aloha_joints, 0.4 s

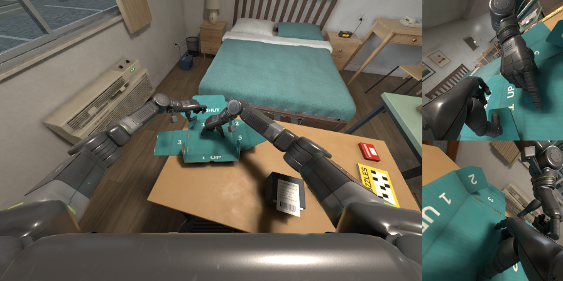R joints 55 15 -61 62 79 -62 -51, 524 -7 813, 1 1 -100, 13 99 1, 72, tips 15 -13 123, 15 104 124, 6 43 74, -10 40 66, -22 39 60. L joints 59 23 -64 52 113 -43 -67, 617 65 856, 16 -34 -93, -40 83 -38, 28, tips 16 -17 107, 16 -77 108, 7 -43 74, -10 -40 66, -22 -39 59. Torso joints 329. Base. Head 0 54. Camera 69 0 1410, 57 0 -82, 0 -100 0
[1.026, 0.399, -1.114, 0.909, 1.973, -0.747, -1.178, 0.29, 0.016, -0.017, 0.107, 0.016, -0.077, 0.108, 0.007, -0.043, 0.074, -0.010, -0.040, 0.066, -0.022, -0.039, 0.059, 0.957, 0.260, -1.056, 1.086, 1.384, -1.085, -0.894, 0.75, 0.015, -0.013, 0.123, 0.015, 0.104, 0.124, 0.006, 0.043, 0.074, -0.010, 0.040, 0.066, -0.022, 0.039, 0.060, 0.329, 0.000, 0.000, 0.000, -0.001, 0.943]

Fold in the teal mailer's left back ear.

[1.122, 0.274, -1.338, 0.785, 1.821, -0.680, -0.905, 0.28, 0.017, -0.018, 0.107, 0.016, -0.077, 0.108, 0.007, -0.043, 0.074, -0.010, -0.040, 0.066, -0.022, -0.039, 0.060, 0.943, 0.249, -1.062, 1.048, 1.384, -1.073, -0.925, 0.60, 0.013, 0.009, 0.127, 0.015, 0.091, 0.127, 0.006, 0.043, 0.074, -0.010, 0.041, 0.066, -0.021, 0.039, 0.060, 0.329, 0.000, 0.000, 0.000, 0.000, 0.943]
